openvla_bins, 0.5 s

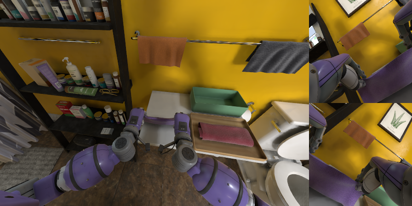R 118 82 543, 11 0 99, 11 -99 -1, 0, tips 14 31 125, 23 46 124, 2 47 126, -10 43 55. L -61 63 564, 12 0 99, -11 99 1, 0, tips 15 -33 125, 25 -48 125, 7 -48 125, -10 -44 55. Base. Head 9 45. Camera 534, 0 -71 -70

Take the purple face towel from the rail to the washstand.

123 172 124 132 129 127 0 128 128 128 128 128 128 128 128 128 128 128 128 123 171 124 131 128 128 1 128 128 128 128 128 128 128 128 128 128 128 128 128 128 128 128 128
